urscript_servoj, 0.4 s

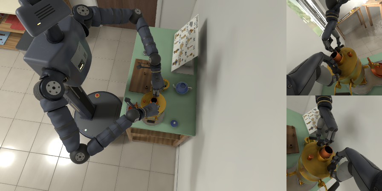R joints 43 47 -59 108 50 -44 13, 540 -112 253, 15 14 -98, 72 67 21, 20, tips 13 30 124, 24 64 126, 7 64 126, -10 43 56, -22 42 51. L joints 68 36 -89 94 86 -32 -19, 537 13 251, 8 -19 -98, -34 92 -21, 19, tips 14 -31 124, 24 -65 125, 6 -63 125, -11 -43 56, -22 -42 51. Torso joints 825. Base. Camera 542 -484 1313, -7 40 -92, 98 19 1
servoj([0.7491, 0.8130, -1.0364, 1.8794, 0.8653, -0.7744, 0.2210]) # right
rq_move(203) # right
set_thumb([0.013, 0.030, 0.124]) # right
set_index([0.024, 0.064, 0.126]) # right
set_middle([0.007, 0.064, 0.126]) # right
set_ring([-0.010, 0.043, 0.056]) # right
set_little([-0.022, 0.042, 0.051]) # right
servoj([1.1921, 0.6301, -1.5535, 1.6367, 1.5043, -0.5553, -0.3401]) # left
rq_move(205) # left
set_thumb([0.014, -0.031, 0.124]) # left
set_index([0.024, -0.065, 0.125]) # left
set_middle([0.006, -0.063, 0.125]) # left
set_ring([-0.011, -0.043, 0.056]) # left
set_little([-0.022, -0.042, 0.051]) # left
set_torso([0.825])
set_base([0.000, 0.000, 0.0000])

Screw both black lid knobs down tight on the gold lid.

servoj([0.7183, 0.7988, -1.0127, 1.9029, 0.7594, -0.8125, 0.3325]) # right
rq_move(244) # right
set_thumb([0.018, 0.045, 0.120]) # right
set_index([0.022, 0.055, 0.123]) # right
set_middle([0.007, 0.055, 0.123]) # right
set_ring([-0.010, 0.042, 0.056]) # right
set_little([-0.021, 0.041, 0.051]) # right
servoj([1.1908, 0.6308, -1.5522, 1.6364, 1.5105, -0.5554, -0.3503]) # left
rq_move(244) # left
set_thumb([0.012, -0.049, 0.118]) # left
set_index([0.021, -0.050, 0.120]) # left
set_middle([0.006, -0.055, 0.122]) # left
set_ring([-0.011, -0.044, 0.055]) # left
set_little([-0.021, -0.041, 0.051]) # left
set_base([0.000, 0.000, -0.0001])
